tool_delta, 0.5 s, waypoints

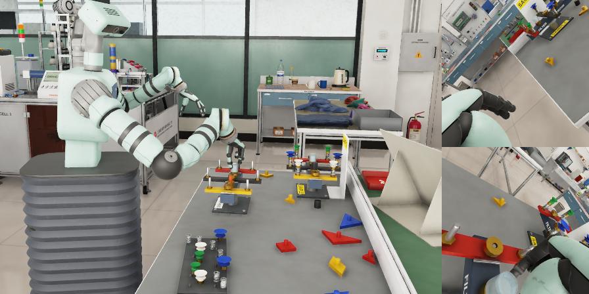R 57 448 1620, -3 100 -1, 74 3 67, 15, tips 14 19 105, 13 55 105, 6 38 53. L -130 343 2097, 0 100 0, -100 0 4, 81, tips 13 10 103, 18 -89 104, 3 -90 105. Base. Camera 1382, 0 23 97, 100 -1 0

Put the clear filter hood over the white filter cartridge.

R501498483498499500508t499492500i500509500m500499504 L500500500 B500500500
